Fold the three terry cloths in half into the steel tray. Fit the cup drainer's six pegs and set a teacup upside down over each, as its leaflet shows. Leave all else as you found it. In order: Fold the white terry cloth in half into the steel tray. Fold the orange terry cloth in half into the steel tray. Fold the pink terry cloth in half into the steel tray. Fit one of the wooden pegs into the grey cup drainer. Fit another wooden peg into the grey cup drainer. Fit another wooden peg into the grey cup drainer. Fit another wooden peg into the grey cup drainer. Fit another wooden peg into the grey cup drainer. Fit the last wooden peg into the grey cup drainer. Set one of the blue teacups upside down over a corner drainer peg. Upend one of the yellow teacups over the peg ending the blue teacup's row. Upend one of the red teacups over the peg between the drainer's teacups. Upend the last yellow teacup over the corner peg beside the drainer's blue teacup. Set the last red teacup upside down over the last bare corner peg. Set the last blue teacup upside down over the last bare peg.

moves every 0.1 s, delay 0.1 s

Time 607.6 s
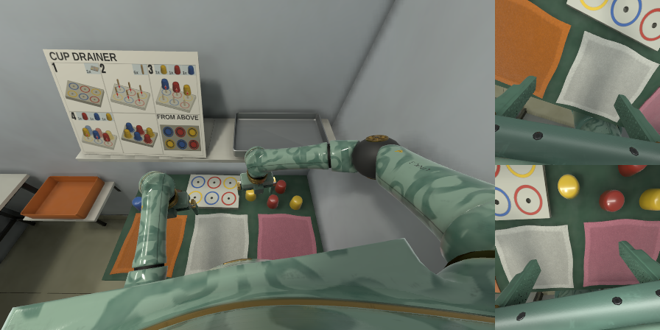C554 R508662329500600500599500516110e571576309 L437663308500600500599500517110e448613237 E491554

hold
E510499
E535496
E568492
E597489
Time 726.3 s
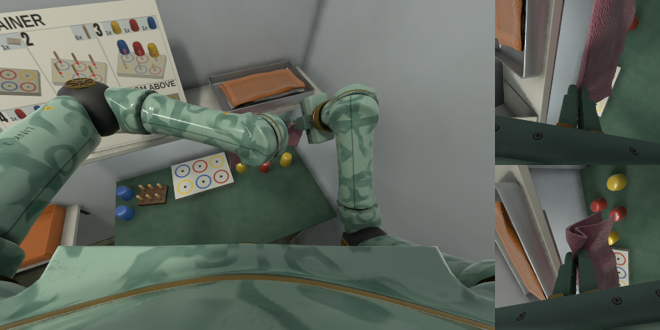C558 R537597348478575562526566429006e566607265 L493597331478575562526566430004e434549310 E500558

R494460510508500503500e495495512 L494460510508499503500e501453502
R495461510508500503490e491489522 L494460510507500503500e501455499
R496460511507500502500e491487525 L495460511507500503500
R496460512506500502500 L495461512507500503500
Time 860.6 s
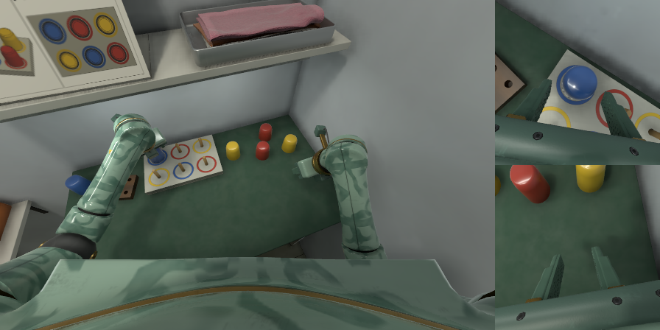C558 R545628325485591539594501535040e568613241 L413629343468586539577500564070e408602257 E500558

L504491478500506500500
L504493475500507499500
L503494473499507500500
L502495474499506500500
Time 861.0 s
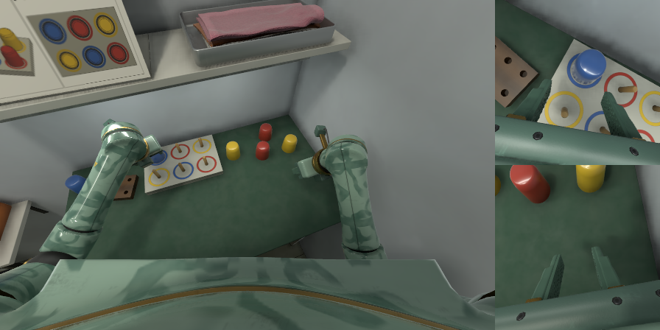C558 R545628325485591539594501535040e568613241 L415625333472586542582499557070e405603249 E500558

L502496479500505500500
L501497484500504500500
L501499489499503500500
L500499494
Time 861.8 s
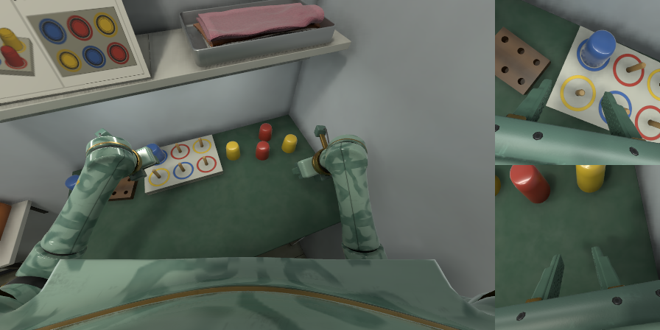C558 R545628325485591539594501535040e568613241 L416624324475587543587500550070e401602239 E500558

B499502509
B498504523
B497507538
B495510552
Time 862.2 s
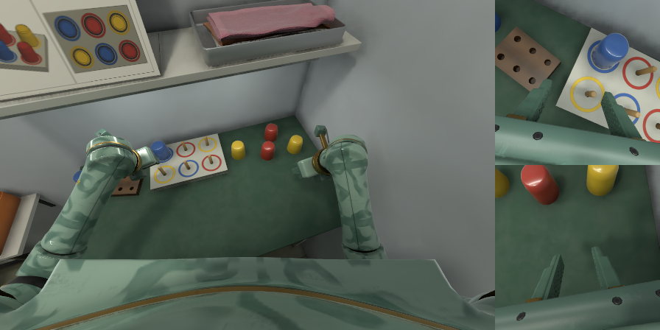C558 R545628325485591539594501535040e568613240 L416624324475587543587500550070e401602241 E500558

B494511561
B493512567
B493512568
B494512564
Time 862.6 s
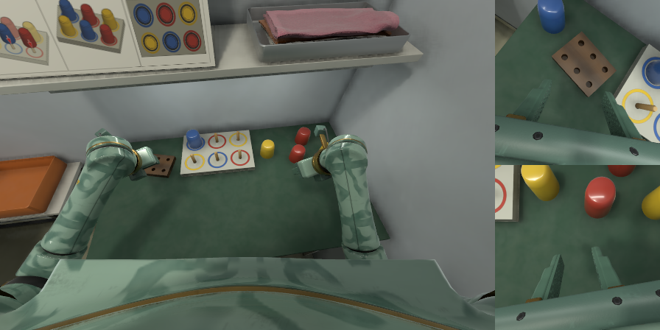C558 R545629325485591539594501535040e569613240 L416624324475587543587500550070e402602242 E500558

B495510555
B496508543
B498505528
B499502512
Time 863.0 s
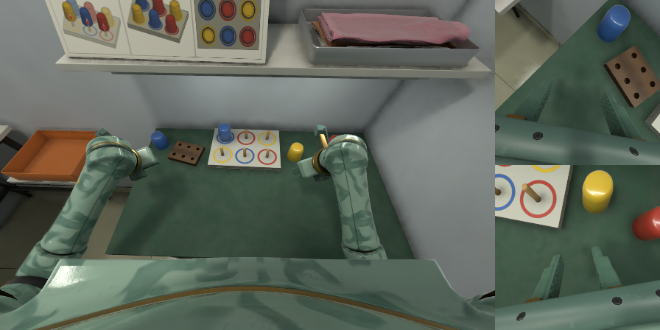C558 R545628325485591539594501535040e568613241 L416624324476587543587499550070e401602241 E500558

hold
hold
hold
hold
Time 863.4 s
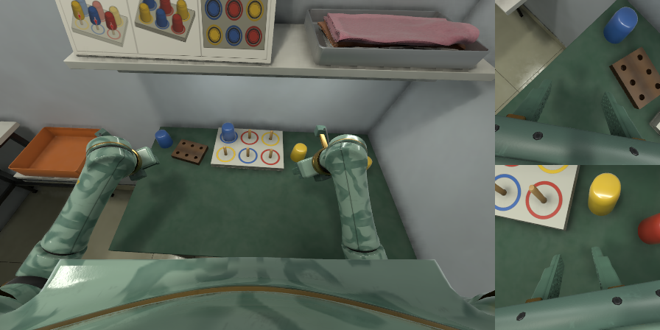C558 R545628325485591539594501535040e568613241 L416624324475587543587500550070e400602239 E500558

R504500500500502500500
R510499500500503500505
R516499500501505500500
R520499501501507500510
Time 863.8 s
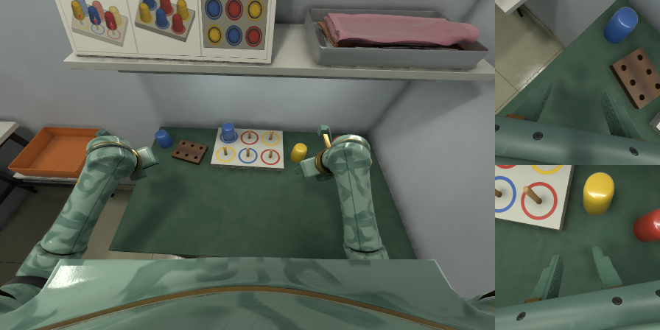C558 R547628325486591540595501532045e568613241 L416624324475587543587500550070e401602239 E500558

R525498501501509500500
R529498501502511500506
R532499501502512500500
R532499500502511500506
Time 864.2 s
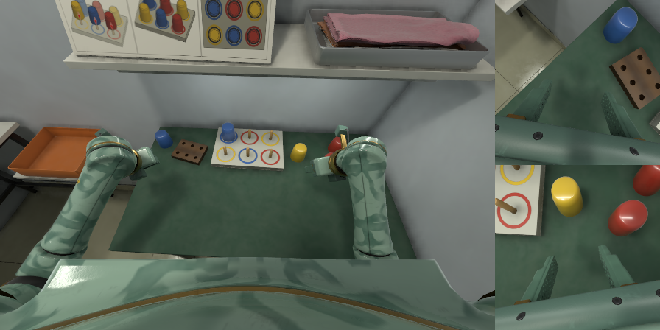C558 R559628325492590543598501517058e571613239 L416624324475587543587500550070e401602239 E500558

R532498501502511500500
R532498501501511499505
R531499502501512499500
R531500503502512500500
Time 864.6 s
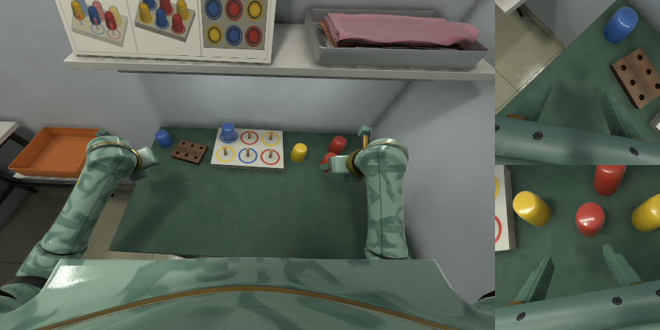C558 R573627326500589546600500501069e575612237 L416624324475587543587500550070e401602239 E500558

R531501504502511500500
R531502505501510499504
R531503507501510499500
R530503508502511500500
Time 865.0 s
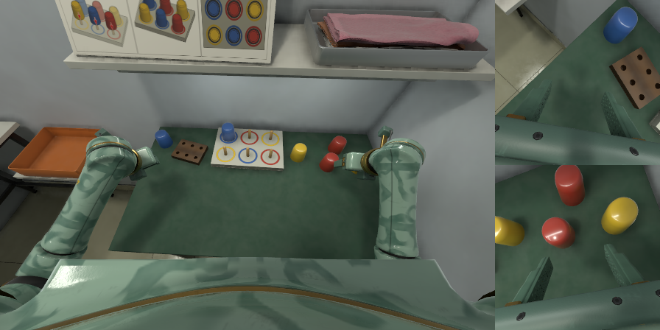C558 R587628328507588547599500484073e578612237 L416624324475587543587500550070e401602239 E500558

R530503509502511499500
R529504509501510499500
R526503507501509499500
R522502505501508500503
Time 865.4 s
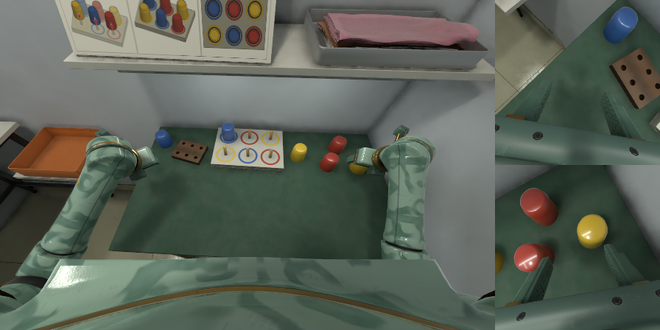C558 R599630332515587547595500469073e581611240 L416624324475587543587500550070e401602239 E500558

R516502504501506500500
R510501503501504500500
R506500501
hold
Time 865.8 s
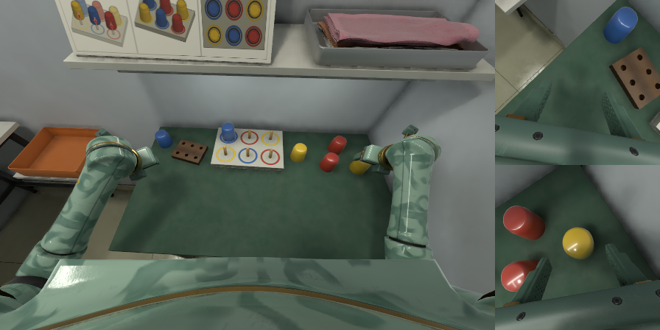C558 R606631334519587546592501461076e583610242 L416624324475587543587500550070e401602239 E500558

R500500500
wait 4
R499500500
hold
hold
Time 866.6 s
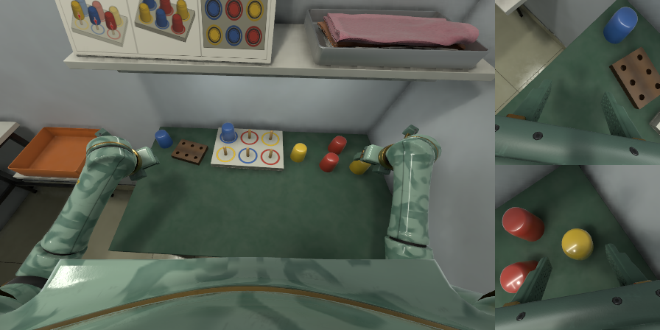C558 R606631334519587546592501461076e583610242 L416624324475587543587500550070e401602239 E500558

hold
R501502502
R502506504
R504510507500500499500
R504513509
